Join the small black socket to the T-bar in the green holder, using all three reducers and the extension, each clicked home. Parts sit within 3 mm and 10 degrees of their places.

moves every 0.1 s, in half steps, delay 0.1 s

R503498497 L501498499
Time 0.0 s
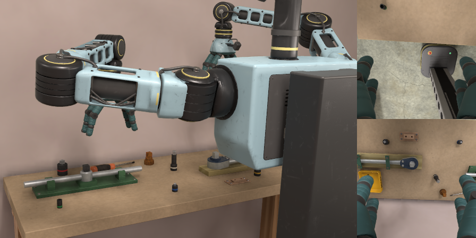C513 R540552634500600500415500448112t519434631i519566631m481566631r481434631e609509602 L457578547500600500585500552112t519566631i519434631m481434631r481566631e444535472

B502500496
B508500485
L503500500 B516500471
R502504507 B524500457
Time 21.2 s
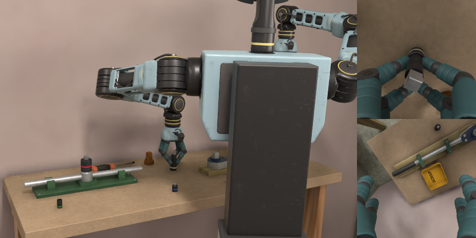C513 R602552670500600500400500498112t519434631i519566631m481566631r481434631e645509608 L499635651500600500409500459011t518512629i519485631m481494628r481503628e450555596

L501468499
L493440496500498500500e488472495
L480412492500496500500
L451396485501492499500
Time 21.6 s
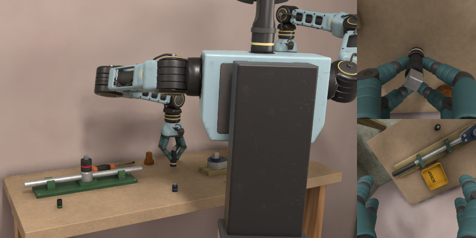C513 R602552671500600500400500498112t519434631i519566631m481566631r481434631e645509608 L498629651500600500409500458011t518512629i519485631m481494628r481503628e449554596

L416394477501486499500
L385404465500480497500
L367422456499476499500
L358444445499476499500
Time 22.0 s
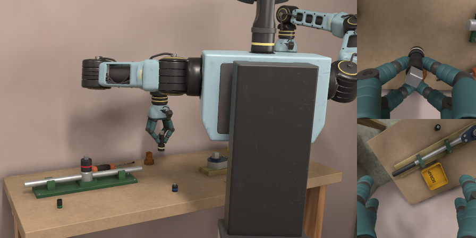C513 R602552670500600500400500498112t519434631i519566631m481566631r481434631e645509608 L484612647501600501413502451011t518512629i519485631m481494628r481503628e440547586

L351466434499474499500
L354480423501474499500
L358488412500474500500
L364488402500476500500
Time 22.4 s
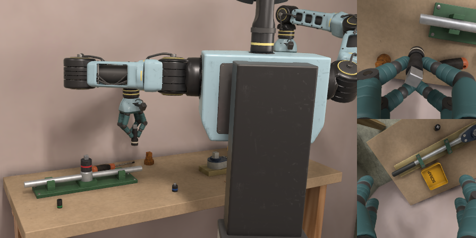C513 R602552670500600500400500498112t519434631i519566631m481566631r481434631e645509608 L459606636503600502421503439011t518512629i519485631m481494628r481503628e432543565

L371486392500476500500
L382480383500476500500e507490371
L392472376500474500500e519494370
L409476383500476500500e525498387
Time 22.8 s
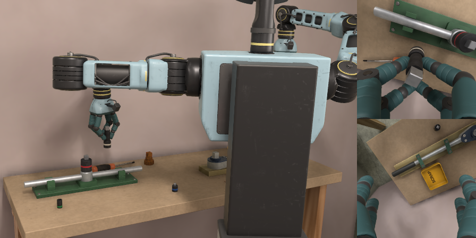C513 R602552670500600500400500498112t519434631i519566631m481566631r481434631e645509608 L437604618503600503431504428011t518512629i519485631m481494628r481503628e431540543

L428492398500480500500e526498413
L450514427499486499500
L473528459
L489528482t500472483i500545464
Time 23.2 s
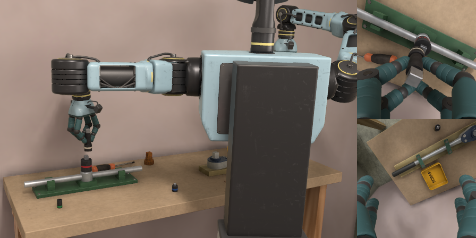C513 R602552670500600500400500498112t519434631i519566631m481566631r481434631e645509608 L425603602504600504439505421011t518512629i519485631m481494628r481503628e436540526

L498518493
hold
hold
hold
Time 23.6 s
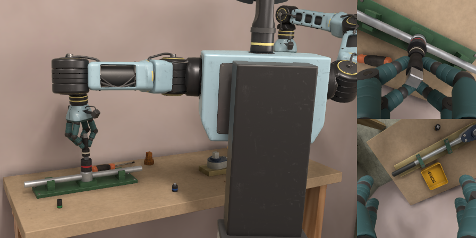C513 R602552671500600500400500498112t519434631i519566631m481566631r481434631e645509608 L424606601504600503439505421011t518512629i519485631m481494628r481503628e436540524

hold
L501496499500496503500
L503492497502492504500
L503496497502492504500
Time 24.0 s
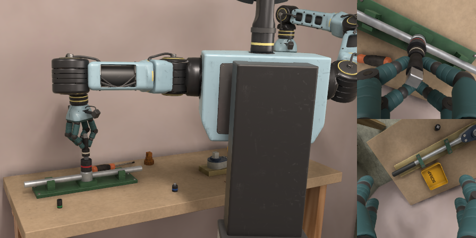C513 R602552670500600500400500498112t519434631i519566631m481566631r481434631e645509608 L424606601503600503440504420011t518512629i519485631m481494628r481503628e436540524

L503500497
L503506497
L503508497
hold
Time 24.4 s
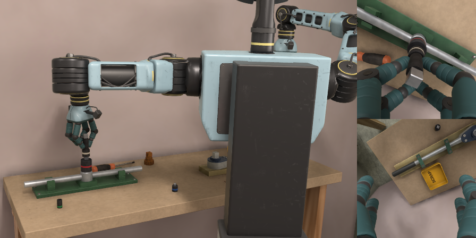C513 R602552670500600500400500498112t519434631i519566631m481566631r481434631e645509608 L424607601501600504443504418011t518512629i519485631m481494628r481503628e436540524

hold
hold
hold
hold
hold
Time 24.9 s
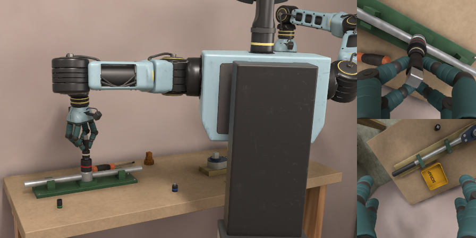C513 R602552670500600500400500498112t519434631i519566631m481566631r481434631e645509608 L424608601501600504443504418011t518512629i519485631m481494628r481503628e436540524

L504496498
hold
Lt500472484i500545463
hold
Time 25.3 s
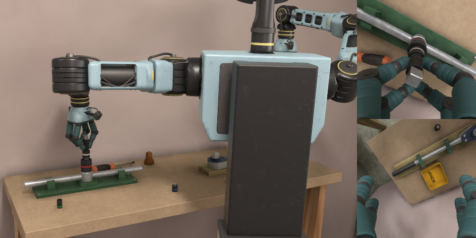C513 R602552670500600500400500498112t519434631i519566631m481566631r481434631e645509608 L425607601501600504443504418011t518512629i519485631m481494628r481503628e436540524

hold
L501506499
L501514499
L500518497
L499520499
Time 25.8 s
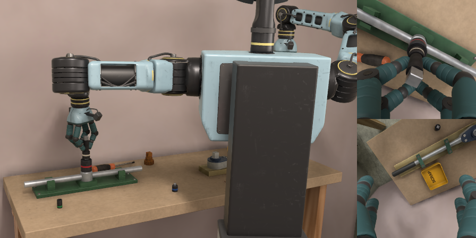C513 R602552670500600500400500498112t519434631i519566631m481566631r481434631e645509608 L425609601501600504443504418011t518512629i519485631m481494628r481503628e436540524

L497522497
L496528499
L496528499t500471482i500544466
hold
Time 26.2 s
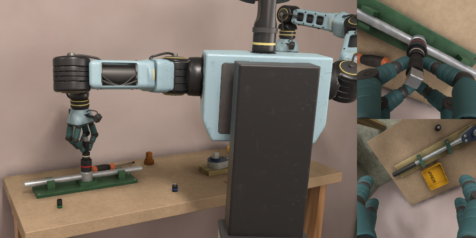C513 R603552670500600500400500498112t519434631i519566631m481566631r481434631e644509608 L425610601502600504443504418010t518512629i519486630m481494628r481503628e436539525

hold
hold
hold
L499516499
L500508497
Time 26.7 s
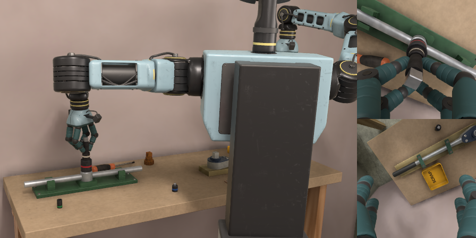C513 R603552670500600500400500498112t519434631i519566631m481566631r481434631e644509608 L425610601502600504443505418010t518512629i519485630m481494628r481503628e436540525

L501500499
L504494498
L504494498
hold
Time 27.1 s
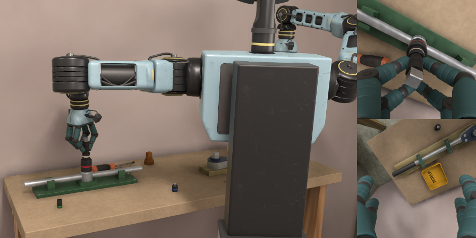C513 R602552670500600500400500498112t519434631i519566631m481566631r481434631e644509608 L425610601502600504443504418011t518512629i519485630m481494628r481503628e436540525

hold
hold
hold
Lt500477488i500536477m500529479r500472478
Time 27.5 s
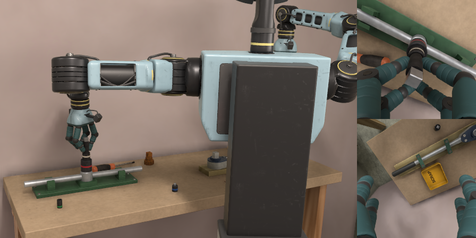C513 R602552670500600500400500498112t519434631i519566631m481566631r481434631e645509608 L425609601501600504443504418011t518513629i519485631m481494628r481503628e436539524

L501498499t500492497i500514495m500511495r500489494
Lt500501500i500499500m500499500r500501500
Lt500503500i500497500m500497500r500503500
Lt500504500i500495500m500495500r500504500
L504496498t500516501i500485500m500483502r500520502
L503478497t500517501i500488500m500482502r500521502
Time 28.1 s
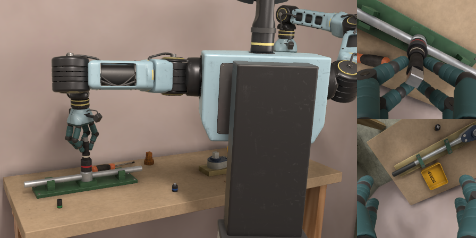C513 R602552670500600500400500498112t519434631i519566631m481566631r481434631e645509608 L425609601501600504443504418020t518517630i519481631m481489629r481507628e436539525

L503454497t500510501m500484502r500518502e502506491
L503424497i500497500r500510501
L503404497
L503410497r500503500
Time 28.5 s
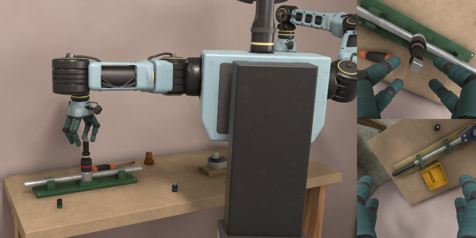C513 R602552670500600500400500498112t519434631i519566631m481566631r481434631e645509608 L425601601501600504443504418043t518530631i519470631m481472631r481527631e437540523

L501428499
L501456499m500499500
hold
hold
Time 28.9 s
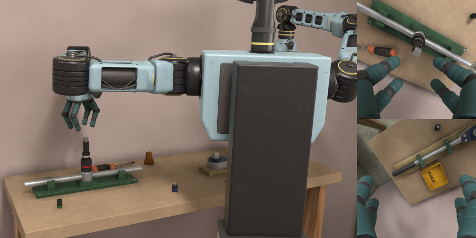C513 R602552670500600500400500498112t519434631i519566631m481566631r481434631e645509608 L425590601501600504443504418043t518530631i519470631m481471631r481529631e437539523

hold
hold
B497497503
B489488512
B478476523
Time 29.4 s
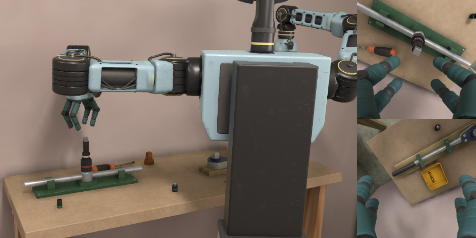C513 R601552670500600500400500498112t519434631i519566631m481566631r481434631e645509608 L425589601502600504443504418043t518530631i519470631m481471631r481529631e437539522

B470466531
B467463534
B470466532
L499502504 B477474525
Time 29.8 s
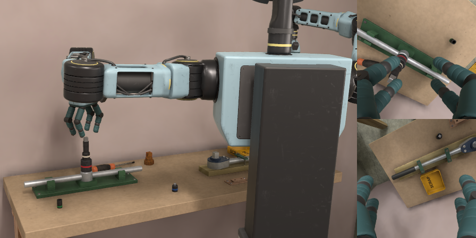C513 R604551661500600500401500489112t519434631i519566631m481566631r481434631e653509603 L434589577501600504450504414043t518530631i519470631m481471631r481529631e453539500

B488486514
hold
hold
hold
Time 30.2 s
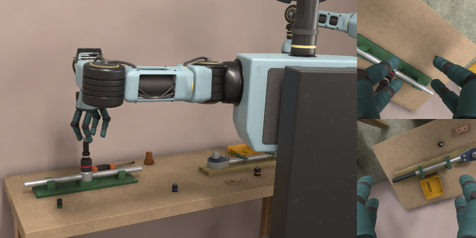C513 R606552657500600500401500484112t519434631i519566631m481566631r481434631e655509602 L440589564500600505454504411043t518530631i519470631m481471631r481529631e461539490

hold
hold
hold
hold
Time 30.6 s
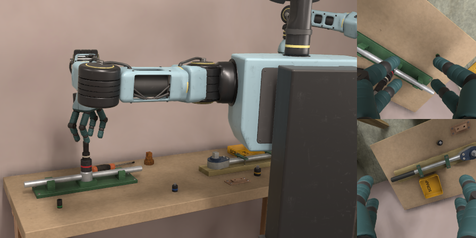C513 R604552658500600500401500484112t519434631i519566631m481566631r481434631e656509602 L438589565501600504454504411043t518530631i519470631m481471631r481529631e461539490

hold
hold
hold
hold
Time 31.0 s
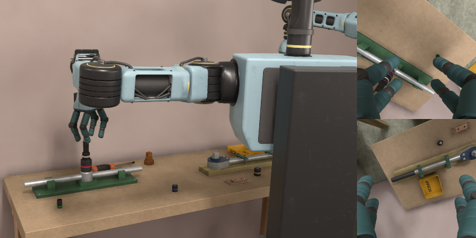C513 R604552658500600500401500484112t519434631i519566631m481566631r481434631e655509602 L438589566501600504454504411043t518530631i519470631m481471631r481529631e461539490

hold
hold
B496496496
B488488487
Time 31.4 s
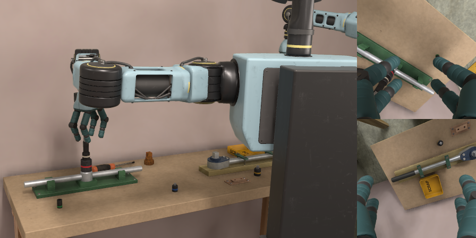C513 R605552658500600500401500484112t519434631i519566631m481566631r481434631e656509602 L439589565501600504454504411043t518530631i519470631m481471631r481529631e461539490

B479480479
B477479478
B484485484
hold
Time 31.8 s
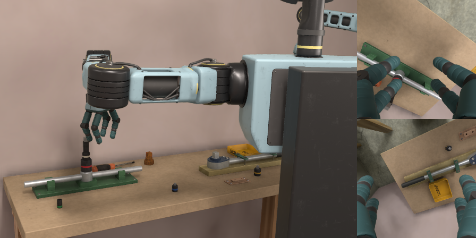C513 R620552650500600500401500489112t519434631i519566631m481566631r481434631e669509591 L450589566501600504450504414043t518530631i519470631m481471631r481529631e468539489

hold
hold
hold
hold
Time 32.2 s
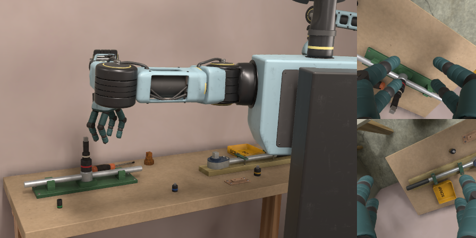C513 R622552649500600500400500490112t519434631i519566631m481566631r481434631e670509590 L451590567501600504449504414043t518530631i519470631m481471631r481529631e469539490

hold
hold
hold
hold
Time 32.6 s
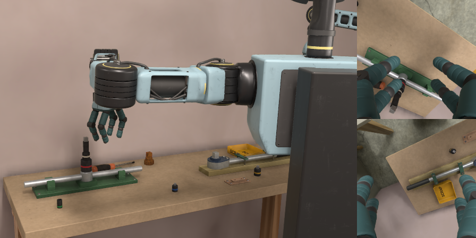C513 R624552648500600500400500491112t519434631i519566631m481566631r481434631e671509589 L452589566501600504449504414043t518530631i519470631m481471631r481529631e469539490

hold
hold
hold
hold
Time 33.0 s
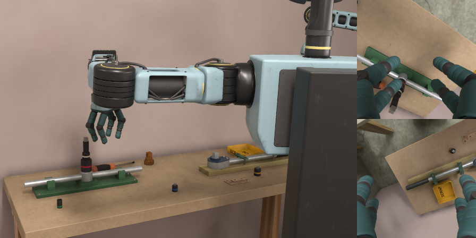C513 R622552649500600500400500490112t519434631i519566631m481566631r481434631e670509590 L451590567501600504449504414043t518530631i519470631m481471631r481529631e469539490

B502499503
B509496514
B519491530
B530487545
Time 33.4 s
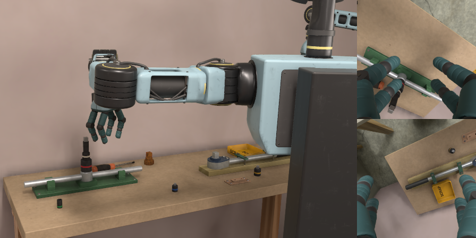C513 R621551650500600500401500489112t519434631i519566631m481566631r481434631e669509592 L451589565501600504450504413043t518530631i519470631m481471631r481529631e470539490

B538484556
B543482564
B545481568
B545481568
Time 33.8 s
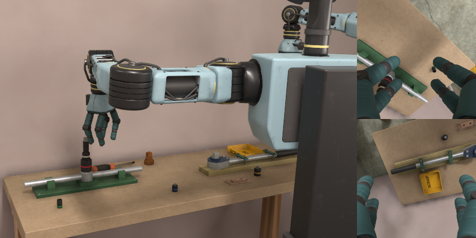C513 R603552670500600500404500473112t519434631i519566631m481566631r481434631e660509620 L449589559500600504465504406043t518530631i519470631m481471631r481529631e479539487

B542483563
B535485553
B526488540
B516493525
